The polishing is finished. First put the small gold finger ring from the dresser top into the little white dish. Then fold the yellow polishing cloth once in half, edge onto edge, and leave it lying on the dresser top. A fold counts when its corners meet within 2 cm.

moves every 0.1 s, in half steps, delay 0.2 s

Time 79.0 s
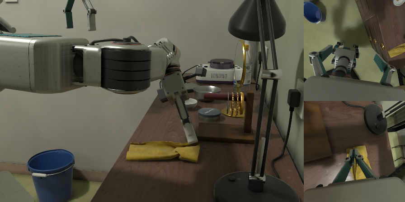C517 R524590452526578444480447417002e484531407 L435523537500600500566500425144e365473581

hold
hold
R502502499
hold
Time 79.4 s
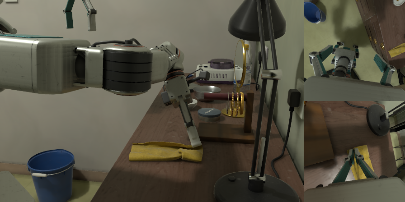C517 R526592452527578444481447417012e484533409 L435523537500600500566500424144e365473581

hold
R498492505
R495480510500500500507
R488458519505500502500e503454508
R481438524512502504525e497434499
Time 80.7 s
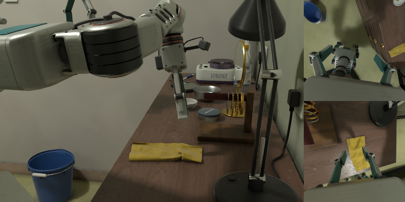C517 R517571456514595474486476404060e479520396 L435523537500600500566500425144e365473581

hold
hold
hold
hold
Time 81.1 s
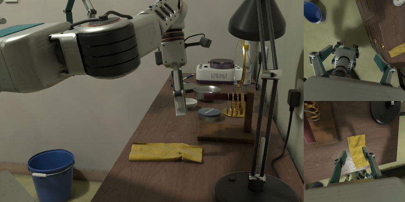C517 R516570456512597477486479403060e478520394 L435523537500600500566500424144e365473581

hold
hold
hold
hold
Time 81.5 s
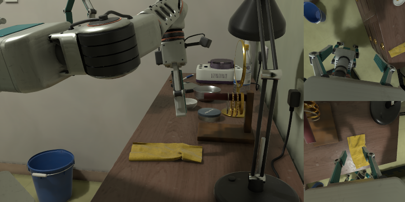C517 R516570456512597477486479403060e478520394 L435523537500600500566500424144e365473581

hold
hold
hold
hold
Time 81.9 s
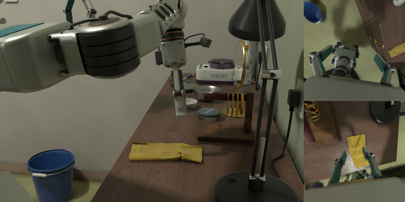C517 R516570456512597477486479403060e478520394 L435523537500600500566500424144e365473581

done
